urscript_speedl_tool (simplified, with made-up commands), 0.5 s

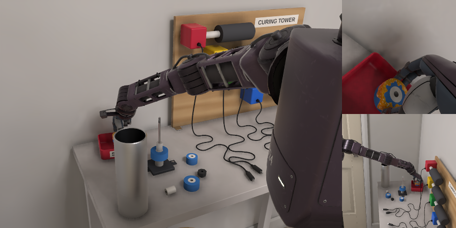R -164 583 1003, 0 100 0, -35 0 94, 40, tips 13 12 105, 21 65 105, 5 65 105, -8 35 47, -18 36 42. Base. Camera 642, 1 45 90, 100 -2 0

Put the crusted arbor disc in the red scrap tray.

speedl(in_tool([0.001, -0.001, 0.057, 0.00, 0.00, 0.00]), a=5)
rq_move(177)
set_thumb([0.000, 0.000, 0.000])
set_index([0.000, 0.000, 0.000])
set_middle([0.000, 0.000, 0.000])
set_ring([0.000, 0.000, 0.000])
set_little([0.000, 0.000, 0.000])
set_base([0.000, 0.000, 0.000])
